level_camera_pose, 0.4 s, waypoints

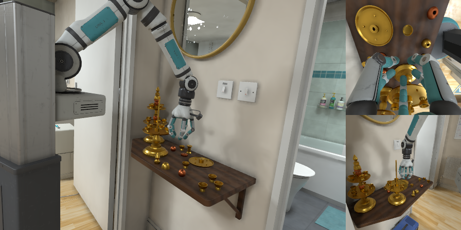R 52 250 954, -8 100 2, -98 -8 16, 42, tips 0 -29 147, 27 -9 147, 17 23 147, -17 23 147, -27 -9 147. Base. Camera 384, 1 16 99, 100 -9 0
R513563488492600502402492516042t500500500i500500500m500500500r500500500l500500500 B500500500

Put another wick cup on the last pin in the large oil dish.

R523584472500600500401500514042l500499500
